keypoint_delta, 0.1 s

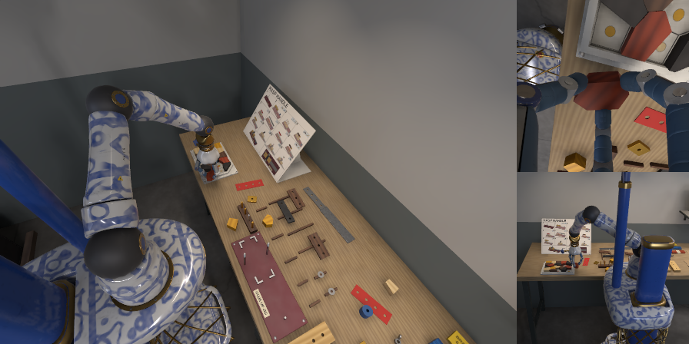R -180 772 697, 0 100 -1, 98 0 20, 35, tips 0 -25 146, 23 14 146, -22 13 146. Base. Camera 842, 3 74 68, 100 -4 0

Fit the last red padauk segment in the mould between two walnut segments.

R474500550515500499483501505t500514495i483490493m517489492 B500500500
